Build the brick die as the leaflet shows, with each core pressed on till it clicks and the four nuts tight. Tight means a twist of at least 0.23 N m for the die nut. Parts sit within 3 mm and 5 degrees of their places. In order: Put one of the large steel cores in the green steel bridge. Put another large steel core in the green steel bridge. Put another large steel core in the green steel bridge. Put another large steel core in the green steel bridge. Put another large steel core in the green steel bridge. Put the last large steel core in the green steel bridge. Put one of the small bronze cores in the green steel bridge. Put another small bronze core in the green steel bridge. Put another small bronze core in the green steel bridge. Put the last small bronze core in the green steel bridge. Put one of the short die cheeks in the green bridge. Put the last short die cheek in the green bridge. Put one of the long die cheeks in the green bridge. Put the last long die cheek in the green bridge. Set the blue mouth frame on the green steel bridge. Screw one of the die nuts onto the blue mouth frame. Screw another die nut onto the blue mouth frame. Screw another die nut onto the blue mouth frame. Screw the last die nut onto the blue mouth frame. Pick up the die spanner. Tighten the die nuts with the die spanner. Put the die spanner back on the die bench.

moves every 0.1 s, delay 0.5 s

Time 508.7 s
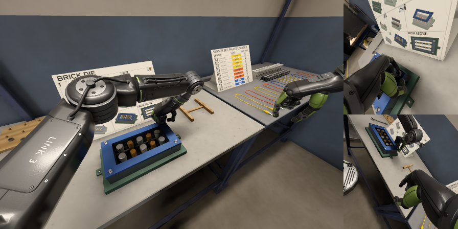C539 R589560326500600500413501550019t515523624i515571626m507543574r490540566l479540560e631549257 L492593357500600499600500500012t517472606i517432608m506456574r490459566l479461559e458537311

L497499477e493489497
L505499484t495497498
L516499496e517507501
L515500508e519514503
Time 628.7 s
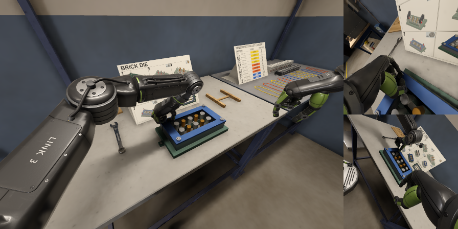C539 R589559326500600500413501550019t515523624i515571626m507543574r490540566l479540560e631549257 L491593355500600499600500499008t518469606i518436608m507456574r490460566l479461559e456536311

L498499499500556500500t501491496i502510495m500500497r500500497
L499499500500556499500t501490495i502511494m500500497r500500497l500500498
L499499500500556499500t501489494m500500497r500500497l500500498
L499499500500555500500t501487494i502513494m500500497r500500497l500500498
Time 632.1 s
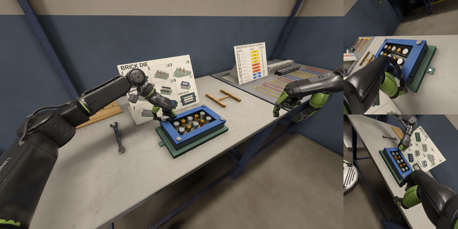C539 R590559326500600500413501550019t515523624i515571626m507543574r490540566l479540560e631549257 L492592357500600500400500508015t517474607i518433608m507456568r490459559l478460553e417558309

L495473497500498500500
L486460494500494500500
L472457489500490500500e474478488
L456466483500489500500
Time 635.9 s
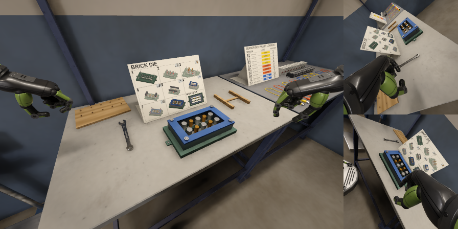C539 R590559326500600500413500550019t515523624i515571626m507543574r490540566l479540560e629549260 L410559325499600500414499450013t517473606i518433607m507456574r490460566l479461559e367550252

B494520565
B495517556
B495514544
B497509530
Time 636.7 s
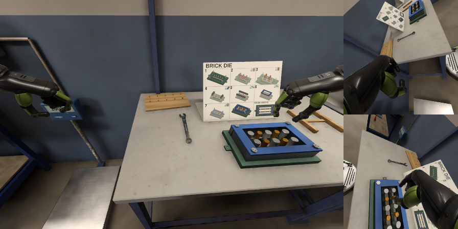C539 R590559326501600500413501550019t515523624i515571626m507543574r490540566l479540560e631549259 L411559325500600500414500450013t517473606i518433607m507456574r490460566l479461559e369550254

hold
hold
hold
Rt499497501i499505501
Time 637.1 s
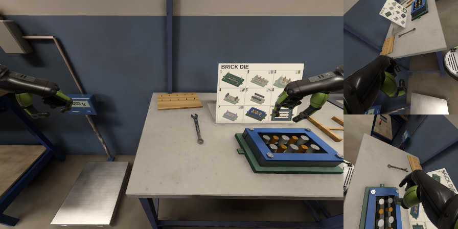C538 R590559326501600500413501550019t515523624i515571626m507543574r490540566l479540560e632549257 L411559326500600500414500450013t517473606i518433607m507456574r490460566l479461559e370550256

Rt499486502i499516502
Rt500474501i500527500
Rt501470498i501527497
Rt501478497i501518496
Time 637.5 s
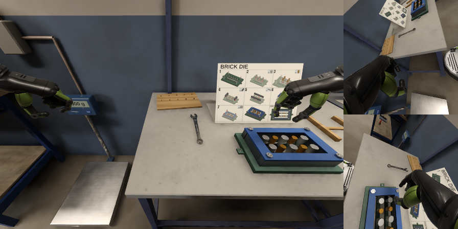C538 R590559326500600500413501550019t515523624i515571626m507543574r490540566l479540560e632549257 L411559326500600500414500450013t517473606i518433607m507456574r490460566l479461559e369550256

Rt500489497
hold
hold
hold
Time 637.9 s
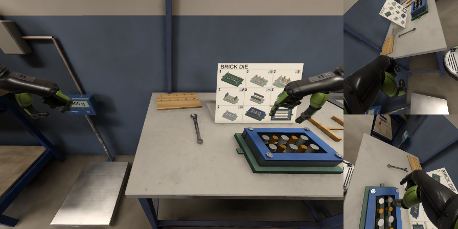C539 R590559326500600500413501550049t515504626i515593627m507543574r490540566l479540560e632549257 L410559325500600500414500450013t517473606i518433607m507456574r490460566l479461559e369550256

hold
hold
hold
hold
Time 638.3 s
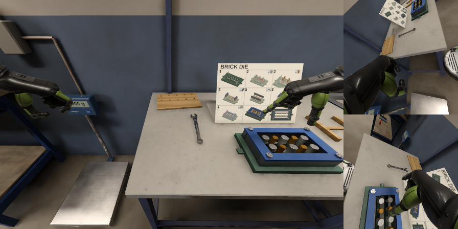C539 R590559326500600500413501550070t515488623i515603625m507543574r490540566l479540560e632549257 L410559325500600500414500450013t517473606i518433607m507456574r490460566l479461559e369550256

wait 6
R492502505t500515502i500489501
R483504511500503500500t500517499i500488501
R477506514500514500500t500515497i500488499
R474508516500525500500t500510491i500490490
R472508517500530500500t501511484i501488482
R472508518501532500500t501511486i501490484
R472508519501532500500t501512491i501491492
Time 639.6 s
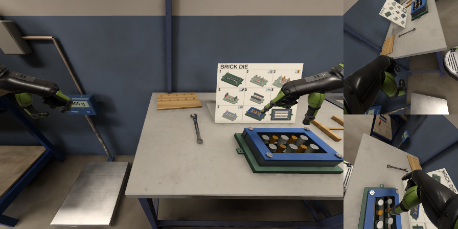C538 R586560329500600500414501551054t515500624i515594626m507543574r490540566l479540560e631549260 L410559326500600500414500450013t517473606i518433607m507456574r490460566l479461559e369550256

R471508519500533501500t501510497i501490498
R471508519500533501500t500505499i501494499m500500499r500500499l500500499e483488531
R471508518501533500500t500501500i501496500m499500500r500500501l500499500
R471508518501533500500i500499500
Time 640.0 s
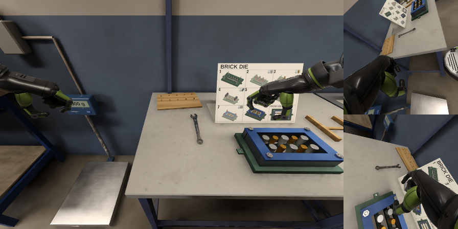C538 R574564337501600499443501582031t517515609i516578609m507543574r490540566l479540560e629548264 L410559325500600500414500450013t517473606i518433607m507456574r490460566l479461559e369550256

R472508518500533500500t500500501m500500501r500500501
R472508519500533500500t500502499i500497499
R472508519501532500500t501510497i502490496m500500498r500500497l501501498
R472510518500532500500t500503499i500498500m500501500r500500499l501500500e454490536
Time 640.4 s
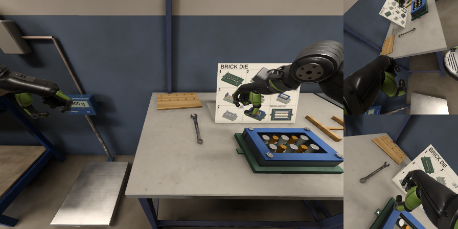C539 R561568345500600499489501599018t517523606i517570607m506543573r490540565l478539559e622544277 L411559325500600500414500450013t517473606i518433607m507456574r490460566l479461559e369550256

R472512517500533500500t500499501i499503502m500500501e450483531
R474515516500533500500r500500501l500500501e449478524
R477519514500532500500e449480519
R482524511501532500500i500501500e451486515
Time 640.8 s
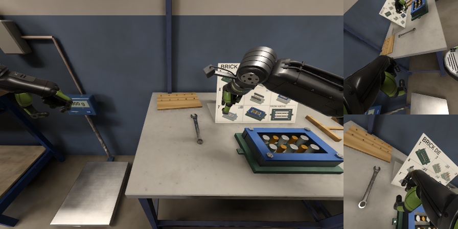C539 R549572354500600500537500593013t517526606i518565606m506543574r490540566l479539559e606540295 L411559325500600500414500450013t517473606i518433607m507456574r490460566l479461559e370550256

R486529509501532500500e453492512
R492532506500532500500e458500510
R496533503500532500500e464511510
R499530501500527500500
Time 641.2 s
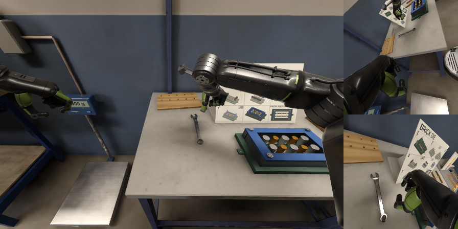C539 R537579361500600499577501564015t517525606i517568608m506543575r490540566l479539559e584532306 L411559325500600500414500450013t517473606i518433607m507456574r490460566l479461559e370550256

R500528499500521500500
R501523499501512500500
R501518499
R501509499
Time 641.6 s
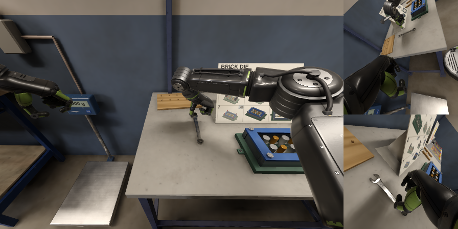C539 R533593364500600500598500520015t517525607i517568608m506543575r490540566l479539559e566532311 L411559325500600500414500450013t517473606i518433607m507456574r490460566l479461559e370550256

hold
hold
hold
R501499499
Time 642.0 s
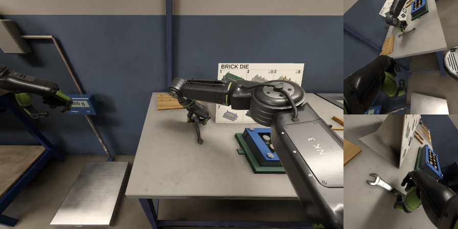C539 R533604364500600500600500499015t517525607i517568608m506543575r490540566l479539559e561540313 L411559325500600500414500450013t517473606i518433607m507456574r490460566l479461559e370550256

R502499499
hold
R502499499
hold
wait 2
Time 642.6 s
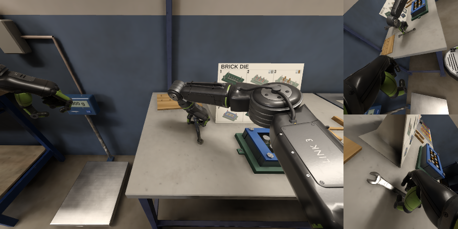C539 R533604364500600500600500500015t517525607i517568608m506543575r490540566l479539559e562541313 L411559325500600500414500450013t517473606i518433607m507456574r490460566l479461559e370550256

R500505499
R500510500
R500512500
R500510499
R501507499
R501505499
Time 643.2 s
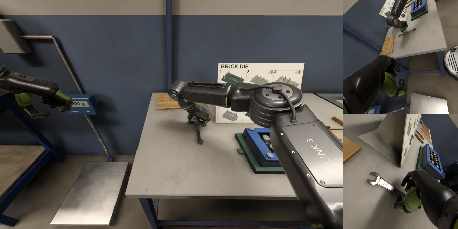C539 R533605364500600500600500500015t517525607i517568608m506543575r490540566l479539559e562541313 L411559325500600500414500450013t517473606i518433607m507456574r490460566l479461559e370550256

R501503499
hold
hold
Rt500505500i500496501
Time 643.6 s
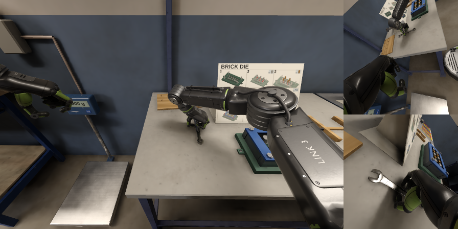C539 R533610364500600500600500500015t517525607i517568608m506543575r490540566l479539560e561544314 L411559325500600500414500450013t517473606i518433607m507456574r490460566l479461559e370550256

hold
Ri500496501
Ri500496501
Rt500502500i500496501
Ri500496501
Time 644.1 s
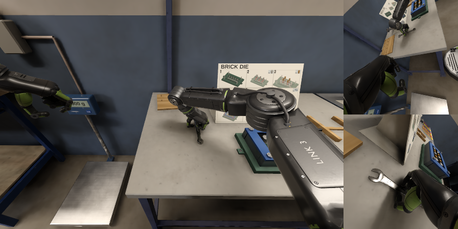C539 R533610365500600501600500500015t517525606i517568607m506543575r490540566l479539560e561544314 L411559325500600500414500450013t517473606i518433607m507456574r490460566l479461559e370550256

Rt501503500i500501500
R500502498t501499500i500499500
Rt500501499i500498499m500500498r500500499l500500499
Rt501503498i501495498m500500497r500500497l500500497
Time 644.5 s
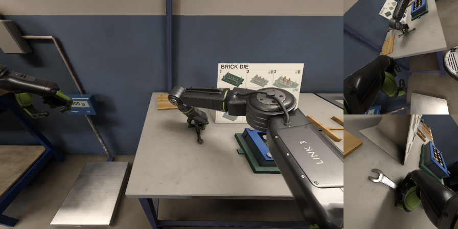C539 R533610365500600501600500500008t517530606i518563607m506543575r490540566l479539560e561544314 L411559325500600500414500450013t517473606i518433607m507456574r490460566l479461559e370550256

Rt501505498i501494498m500500497l501500497
R500500499m500500497r500500497
R500498499t500504499m500500497r500500497l501501498
R500496499t500505499i501495499m500500497l501501498
R501493499i501494498m500500497r500500497l500500498
R501488499t500505498m500500497l500500498
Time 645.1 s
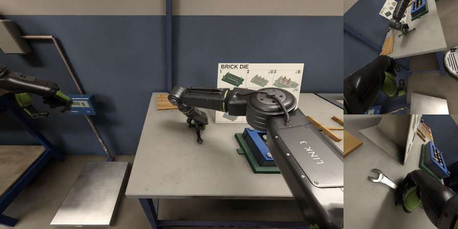C539 R533611365501600501600499500005t518532605i518561606m506543572r490540564l478539558e561544314 L411559325500600500414500450013t517473606i518433607m507456574r490460566l479461559e370550256

R501484498500499500500t500504498i501495498m500500497r500501497l500500498e500489498
R501479498500495500500e502484497
R501476499500490500500t500506497m500501498l500501499
R501474499500486500500t500507496i500495499m500501498r500501498l500501499
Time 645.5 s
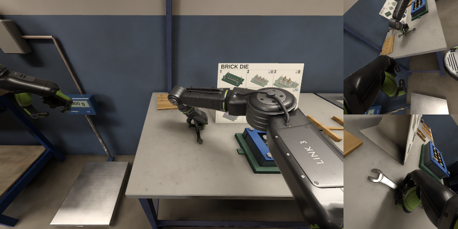C539 R533610364500600500600500500004t518533606i518560607m506543569r490540561l479540555e561544314 L411559325500600500414500450013t517473606i518433607m507456574r490460566l479461559e370550256

R501475499500484500500
R501475499500483501500
R502475499500483500500t501507496i501495498m500501499r499501499l500501499
R501475499500483500500
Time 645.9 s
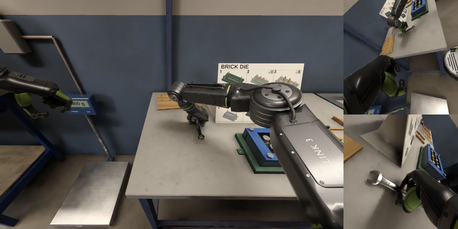C539 R533603364501600500600499505004t517532607i519559607m506543565r490541558l479540553e563538312 L411559325500600500414500450013t517473606i518433607m507456574r490460566l479461559e370550256

R501476499500485500500
R501478499500489500500e507486493
R501479499500492501500e504487494
R501483499
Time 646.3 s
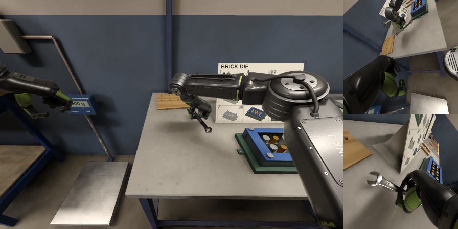C539 R533592364500600500596500529004t517533607i518559607m506544564r490542556l478541552e569531310 L411559325500600500414500450013t517473606i518433607m507456574r490460566l479461559e370550256

R501487499
R501492499
hold
hold
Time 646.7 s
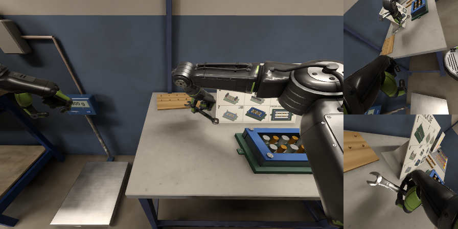C539 R532582364500600500588500548004t517532607i519559607m506545563r489542556l478542551e572525307 L411559325500600500414500450013t517473606i518433607m507456574r490460566l479461559e370550256

hold
B499497500
B496490500
R502499498501500500500 B493480500
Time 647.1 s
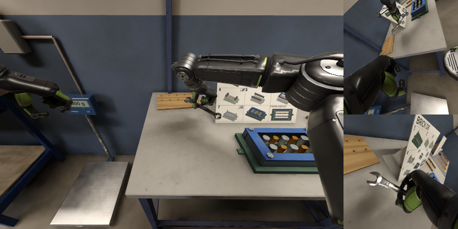C539 R533578364500600500587500550004t517532607i519559607m506545563r489542556l478542551e573523306 L411559325500600500414500450013t517473606i518433607m507456574r490460566l479461559e370550256

B489469499
B485459499
B482452499
B480446499
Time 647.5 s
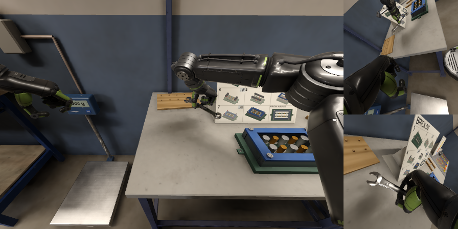C539 R533578364500600499587500550004t517532607i519559607m506545563r489542556l478542551e574523306 L411559325500600500414500450013t517473606i518433607m507456574r490460566l479461559e371550255

B478441499
Rt502508495i501496499r500501500 B478439499
B478438498
B478440498
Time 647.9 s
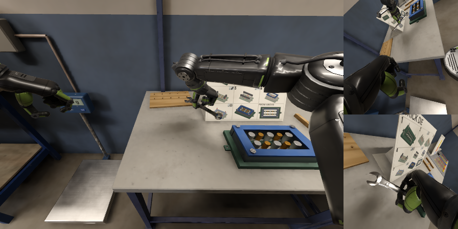C539 R533578364500600500587500549004t517532607i519559607m506545563r489542556l478542551e574523306 L412559325500600500414500450013t517473606i518433607m507456574r490460566l479461559e370549256

B479443499
B481449499
B484457499
B487465499
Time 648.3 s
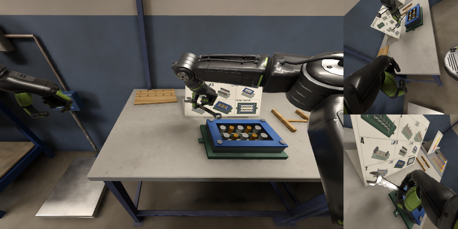C539 R533578364500600500587500550004t518533607i519559608m506545563r490543556l478542551e573523306 L411559325500600500414500450013t517473606i518433607m507456574r490460566l479461559e370550256

B490474500
B494485500
hold
hold
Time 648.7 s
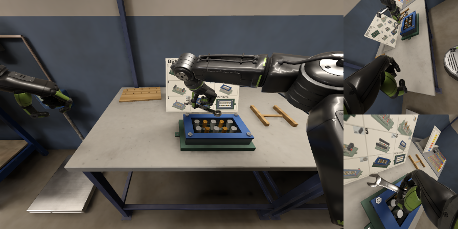C538 R532578365500600500587500550004t518533607i519559608m506545563r490543556l478542551e571523307 L410558325500600500414500450013t517473606i518433607m507456574r490460566l479461559e369550256

hold
hold
R503498498500500500500
hold
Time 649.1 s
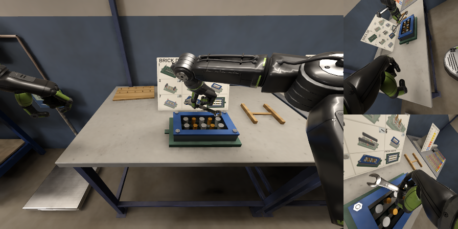C538 R532578365500600500587500550004t518533607i519559608m506545563r490543556l478542551e571524307 L410558326499600500414499450013t517473606i518433607m507456574r490460566l479461559e369550256

hold
hold
R497499493
R495498487500501500500
